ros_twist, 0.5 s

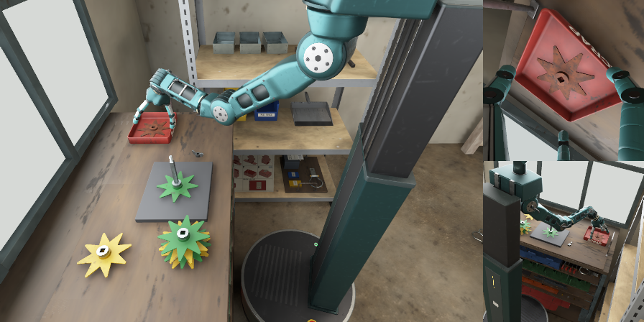R 691 -223 893, 36 -4 -93, -37 91 -18, 148, tips 0 -84 153, 68 39 154, -73 42 153. Base. Camera 118 628 1518, 17 -72 -67, -97 -23 0

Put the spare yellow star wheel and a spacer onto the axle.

twist: {linear: {x: -0.004, y: 0.020, z: 0.056}, angular: {x: -0.01, y: 0.02, z: 0.03}}
gripper: {position: 0.127}
thumb: {thumb_x: 0.000, thumb_y: 0.025, thumb_z: -0.001}
index: {index_x: -0.022, index_y: -0.013, index_z: -0.001}
middle: {middle_x: 0.022, middle_y: -0.014, middle_z: -0.001}
cmd_vel: {linear: {x: 0.000, y: 0.000}, angular: {z: 0.000}}
